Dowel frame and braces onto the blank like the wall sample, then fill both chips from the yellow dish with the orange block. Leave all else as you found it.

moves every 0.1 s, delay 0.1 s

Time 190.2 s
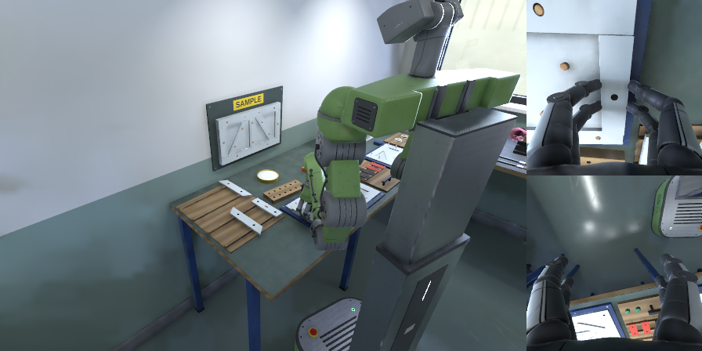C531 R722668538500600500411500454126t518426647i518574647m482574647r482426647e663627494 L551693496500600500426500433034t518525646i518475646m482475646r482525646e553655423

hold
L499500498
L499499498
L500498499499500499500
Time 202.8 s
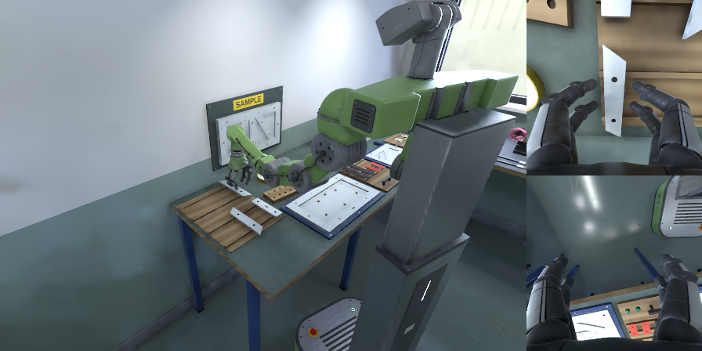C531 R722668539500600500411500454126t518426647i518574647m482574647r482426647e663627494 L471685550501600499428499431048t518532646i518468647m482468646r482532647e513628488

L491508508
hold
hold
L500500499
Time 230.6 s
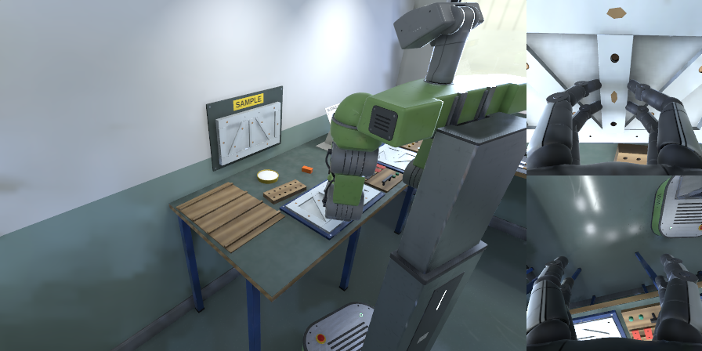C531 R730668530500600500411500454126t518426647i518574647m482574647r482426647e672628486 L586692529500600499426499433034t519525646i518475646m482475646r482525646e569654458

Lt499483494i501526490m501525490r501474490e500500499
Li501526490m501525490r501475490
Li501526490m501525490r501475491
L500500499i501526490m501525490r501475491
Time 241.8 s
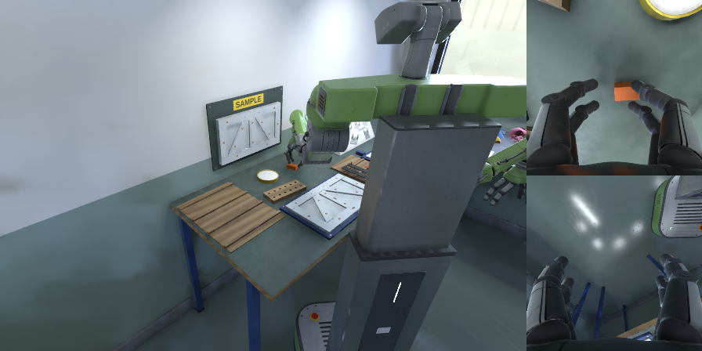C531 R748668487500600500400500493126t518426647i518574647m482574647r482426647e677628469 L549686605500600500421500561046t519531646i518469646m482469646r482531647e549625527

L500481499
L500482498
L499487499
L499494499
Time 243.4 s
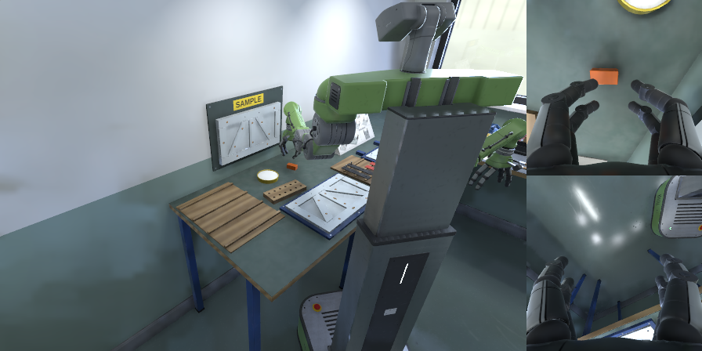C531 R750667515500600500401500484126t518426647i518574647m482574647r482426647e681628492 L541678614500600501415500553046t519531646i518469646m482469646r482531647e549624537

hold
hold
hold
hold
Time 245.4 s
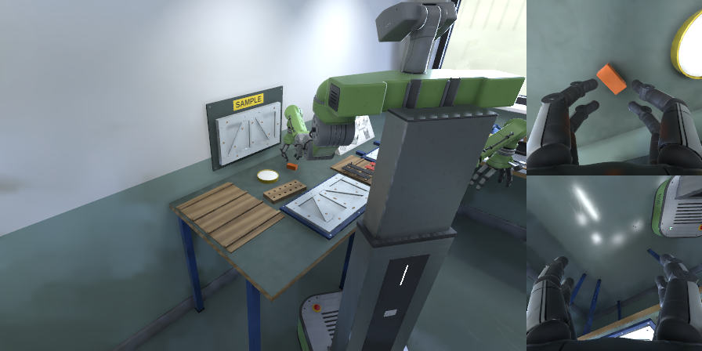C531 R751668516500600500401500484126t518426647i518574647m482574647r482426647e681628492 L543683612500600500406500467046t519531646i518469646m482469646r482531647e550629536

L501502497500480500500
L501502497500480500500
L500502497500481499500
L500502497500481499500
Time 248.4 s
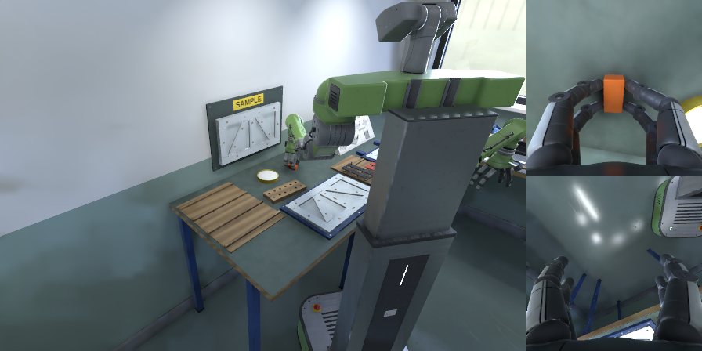C531 R751668516500600500401500484126t518426647i518574647m482574647r482426647e681628492 L544694611500600500446500416026t519521646i518478647m482478646r482520647e551633534

Lt500492497i500513496m500513496r500486495
Lt500482492i500528488m500528488r500472487
L500498499t500475487i500539479m500538480r500463479
L500488499t500476488i500537480r500464480
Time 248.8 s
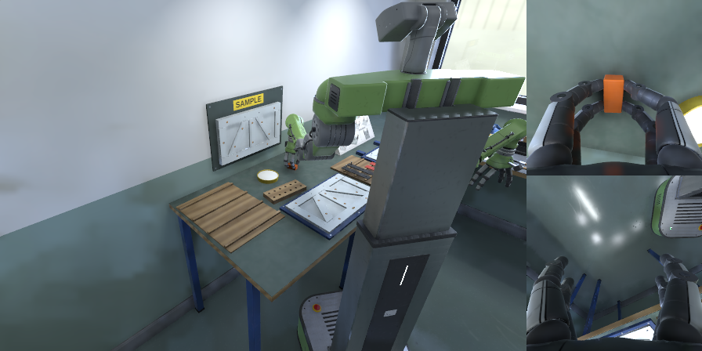C531 R751668516500600500401500484126t518426647i518574647m482574647r482426647e681628492 L544694611500600500446500416021t519518645i518480646m482480646r482517646e551633534

L499475498i500536481m500535482
L494462494
L486458488
L472470478
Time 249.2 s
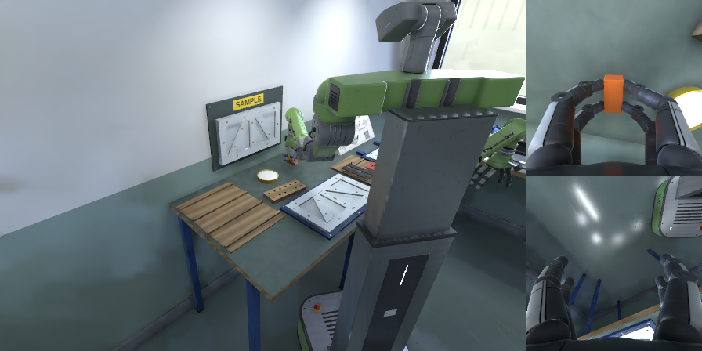C531 R751668516500600500401500484126t518426647i518574647m482574647r482426647e681628492 L542681609500600501446501416021t519518645i518480646m482480645r482517646e550632533

L460486468
L454497462
L453500462
L453505463
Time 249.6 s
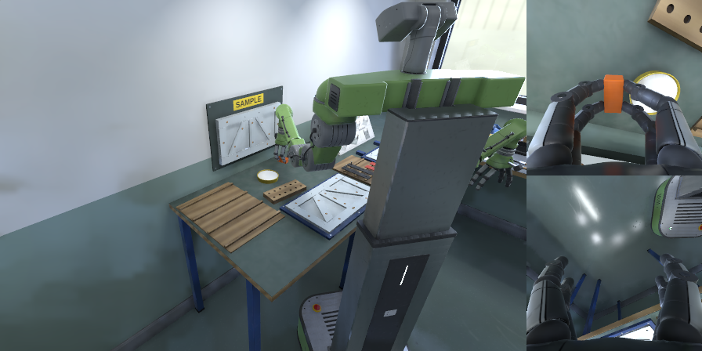C531 R750668516500600500401500484126t518426647i518574647m482574647r482426647e681628492 L525677596500600501446501416021t519517645i518480646m482480645r482517646e542638523

L456509465
L465514471
L475517479
L487512489
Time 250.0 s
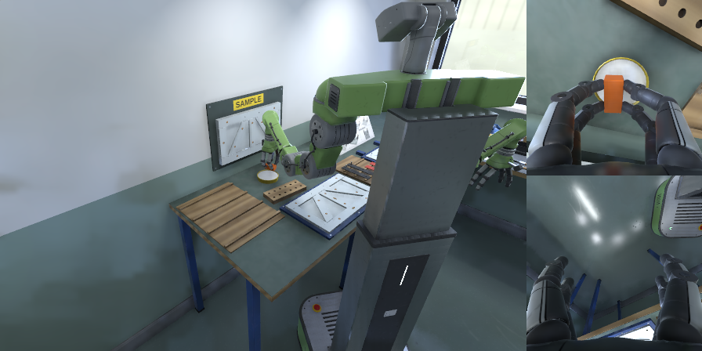C531 R750668516500600500401500484126t518426647i518574647m482574647r482426647e681628492 L510683584500600500446501416021t519518645i518480646m482480645r482517646e537643516

L495505496
hold
hold
hold
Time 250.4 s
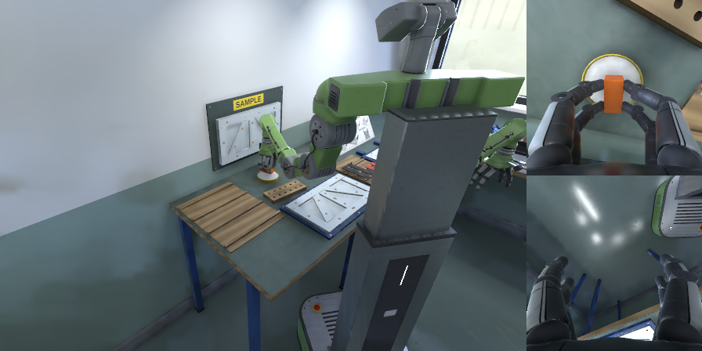C531 R751668516500600500401500484126t518426647i518574647m482574647r482426647e681628492 L509684584500600500446500416021t519517645i518480646m482480645r482517646e537643515

hold
L500504499
L500508499
L500510499
L500509499
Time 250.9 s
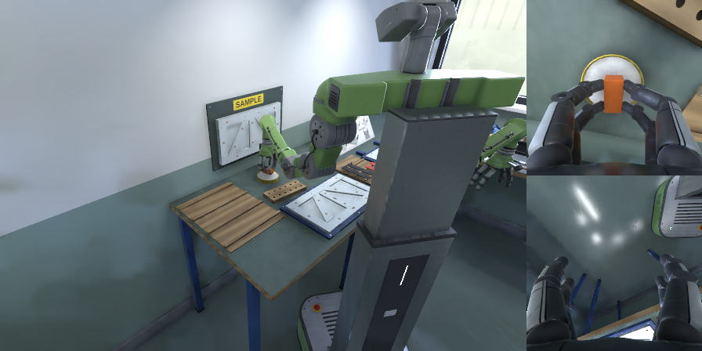C531 R750668516500600500401500484126t518426647i518574647m482574647r482426647e681628492 L509686584500600500446500416021t519517645i518480646m482480645r482517646e537644515

L500506499
hold
hold
hold
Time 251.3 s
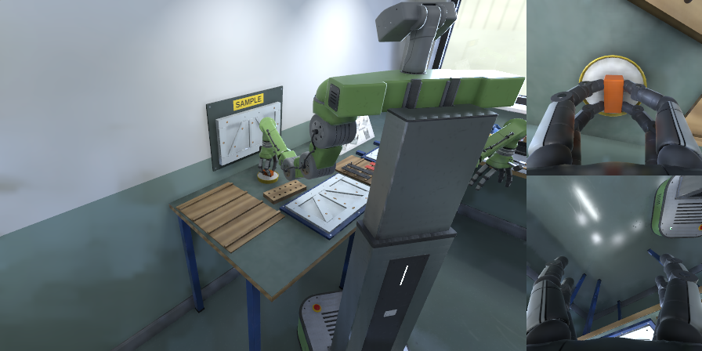C531 R751668516500600500401500484126t518426647i518574647m482574647r482426647e681628492 L509688584500600500446500416021t519517645i518480646m482480645r482517646e537645514

hold
L500501499
L500502499
L499502499
L500502500
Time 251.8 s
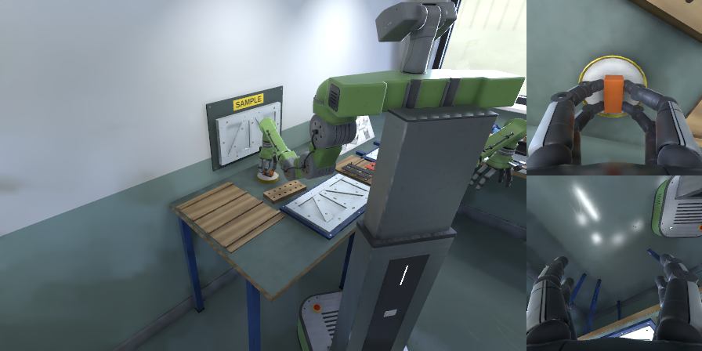C531 R751668516500600500401500484126t518426647i518574647m482574647r482426647e681628492 L509689584500600500446500416021t519518645i518480646m482480645r482517646e537645514

L502503502
L503503504
L504503506
L503503504
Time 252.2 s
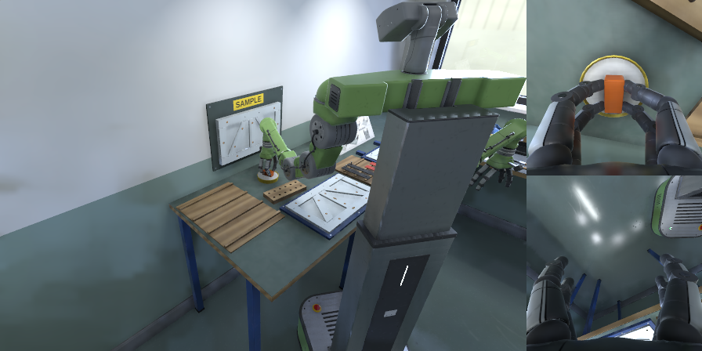C531 R750668516500600500401500484126t518426647i518574647m482574647r482426647e681628492 L510689585500600500446500416021t519518645i518481645m482481645r482518646e537645516

L500502499
L497502494
L495502491
L494502489
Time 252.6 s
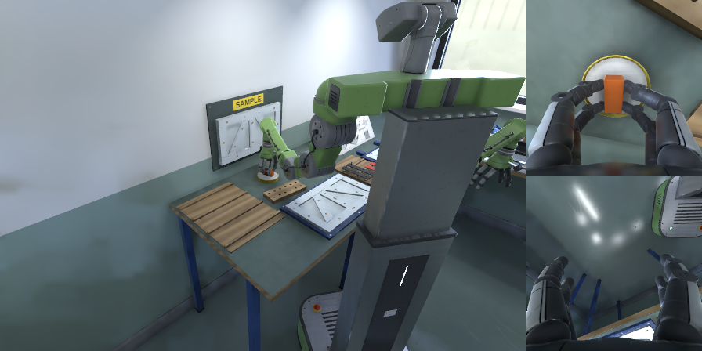C531 R751668517500600500401500484126t518426647i518574647m482574647r482426647e681628492 L510689584500600500446500416021t519518645i518481646m482480645r482517646e537645515

L494503488
hold
L499503498
L501503502
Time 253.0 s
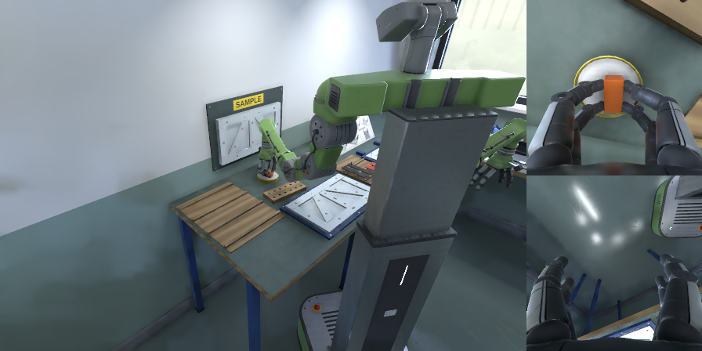C531 R751668516500600500401500484126t518426647i518574647m482574647r482426647e681628492 L508689582500600501446500416021t519518645i518481645m482480645r482517646e537646513

hold
hold
L500490500
L502480500
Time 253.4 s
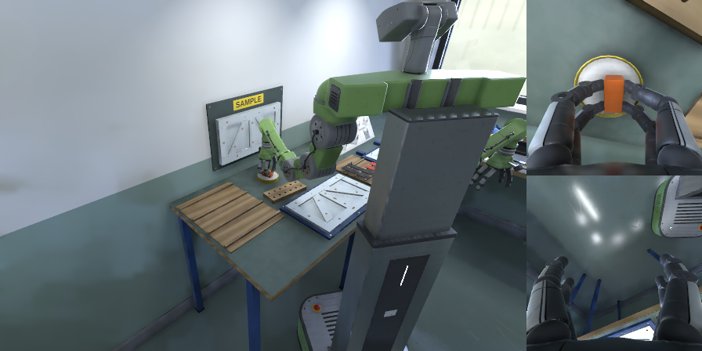C531 R750668516500600500401500484126t518426647i518574647m482574647r482426647e681628492 L509688582500600500446500416021t519518645i518481646m482480645r482517646e537645514

L512472496501501500500
L525472490500503500500
L539479484500504500500
L547490480500504500500r500465482
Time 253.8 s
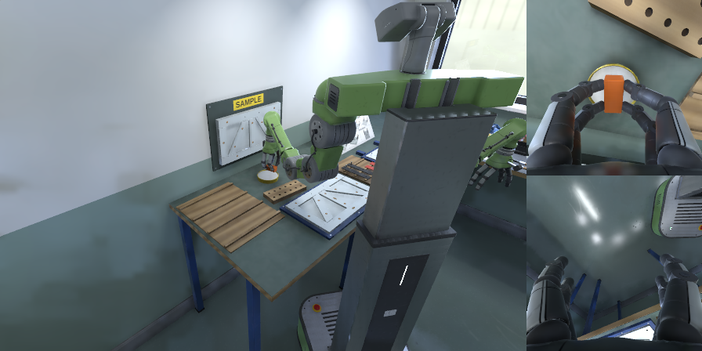C531 R750668516500600500401500484126t518426647i518574647m482574647r482426647e681628492 L518678580500600501443501418021t519518645i518481646m482480645r482517646e541643511

L549498476499504500500
L547499473499504499500
L546499470499504499500
L545500467499504499500
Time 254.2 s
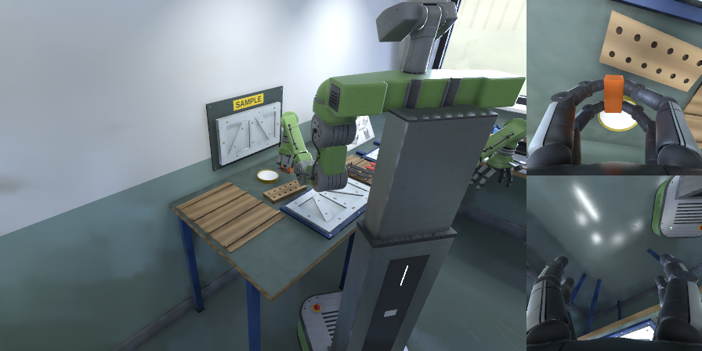C531 R751668516500600500401500484126t518426647i518574647m482574647r482426647e681628492 L537677569499600501439501421021t519518645i518481646m482480645r482518646e551643498

L543500466499504499500
L542500465499504499500
L542500464499504499500
L542501464499504499500
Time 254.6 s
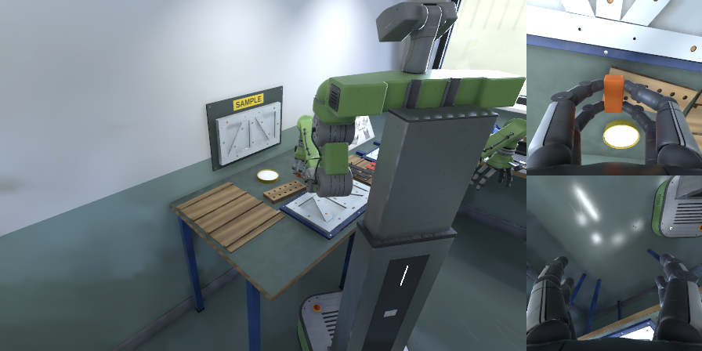C531 R751668516500600500401500484126t518426647i518574647m482574647r482426647e681628492 L555677554500600501434500425021t519518645i518481646m482480645r482518646e556643482

L542501464499504499500
L542501464499504499500
L541501464499504499500
L541504464499504500500
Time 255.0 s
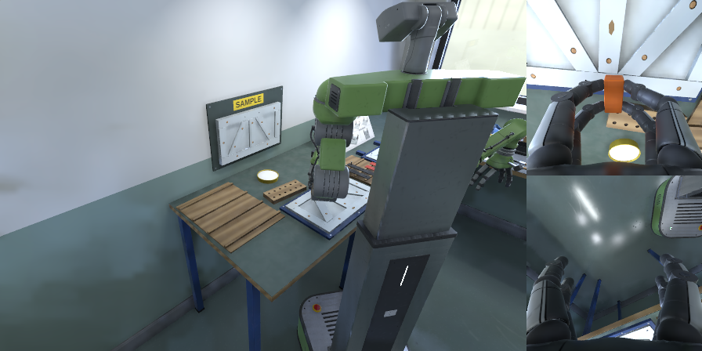C531 R751668516500600500401500484126t518426647i518574647m482574647r482426647e681628492 L572677540500600501430500429021t519518645i518481646m482480645r482518646e557643470

L540507465500504500500
L538511467500504499500
L530515473
L520517482
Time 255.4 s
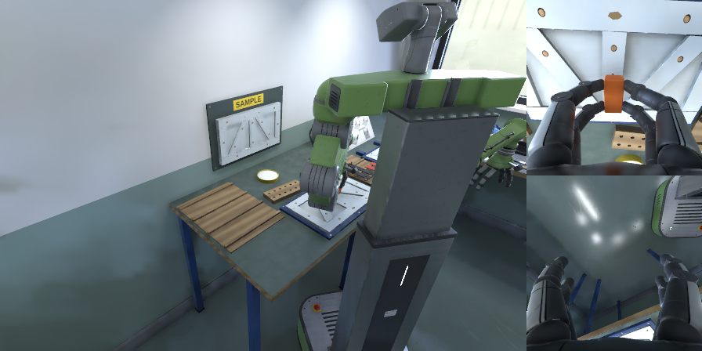C531 R751668516500600500401500484126t518426647i518574647m482574647r482426647e681628492 L587681527499600501427500432021t519518645i518481646m482480645r482518646e555647463

L510512491
hold
hold
L499499499
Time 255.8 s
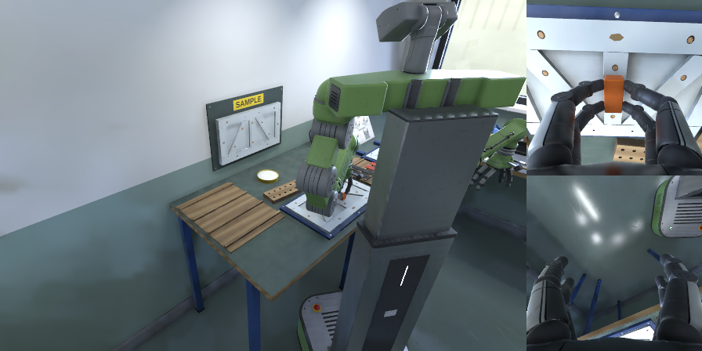C531 R751668516500600500401500484126t518426647i518574647m482574647r482426647e681628492 L590684525500600501427500432021t519518645i518481646m482480645r482518646e554650462

L499500499
L499504499499501500500
L499507500
L498509500499500499500
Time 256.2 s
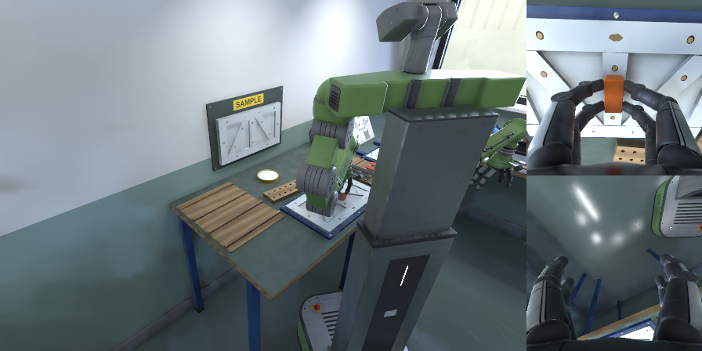C531 R751668516500600500401500484126t518426647i518574647m482574647r482426647e681628492 L590686525500600500426500433021t519518645i518481646m482480645r482518646e554651462

L499508500e499502498
hold
L499501499
hold
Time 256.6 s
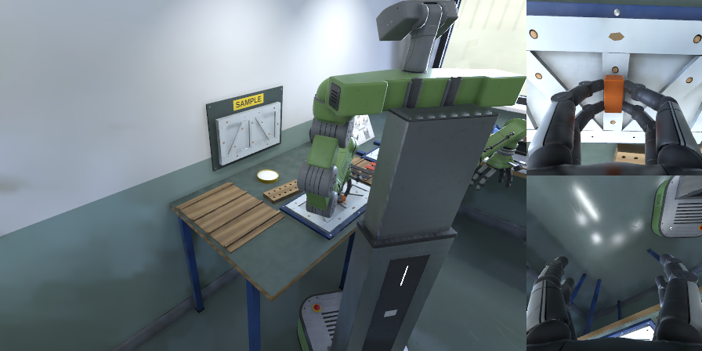C531 R751668516500600500401500484126t518426647i518574647m482574647r482426647e681628492 L590688525501600499426500432021t519518645i518481646m482480645r482518646e554651462

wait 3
L499500500
L499502500
L498503501
L495503504
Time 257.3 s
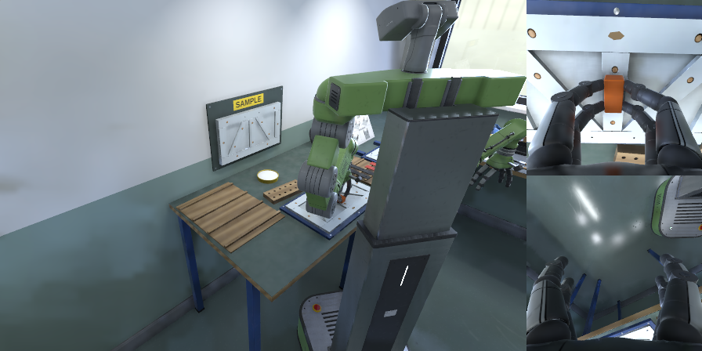C531 R751668516500600500401500484126t518426647i518574647m482574647r482426647e681628492 L590689525501600499426500432021t519518645i518481646m482480645r482518646e554652462

L490503509
L486503513
L485503514
L487503511
